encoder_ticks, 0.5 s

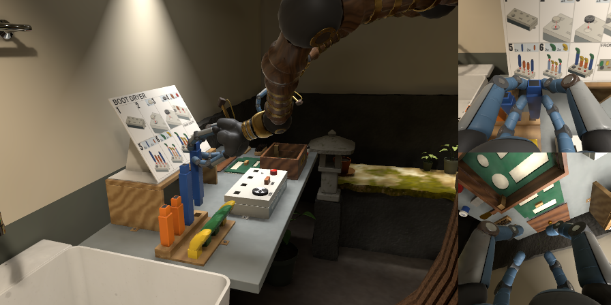R joints 71 94 -120 118 40 -56 60, 680 -458 269, 51 -18 -84, 85 21 48, 70, tips 0 -45 178, 45 0 179, 0 45 179, -45 0 179. L joints 38 82 -130 107 -11 -64 -107, 811 140 251, 91 -9 -40, 21 -73 65, 39, tips 0 27 178, 27 -2 177, 2 -32 178, -31 2 178. Torso joints 542. Base. Camera 416 1149 555, 27 -92 -28, -96 -27 -3
2853,3112,688,3389,2505,1416,2730,70,0,-45,178,45,0,179,0,45,179,-45,0,179,2476,2981,573,3263,1922,1316,835,39,0,27,178,27,-2,177,2,-32,178,-31,2,178,542,0,0,2048

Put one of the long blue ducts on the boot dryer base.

2853,3112,688,3389,2506,1416,2729,70,0,-45,178,45,0,179,0,45,179,-45,0,179,2399,3000,636,3348,2010,1188,789,24,0,17,173,14,6,171,-5,-17,171,-17,-4,172,542,0,0,2048
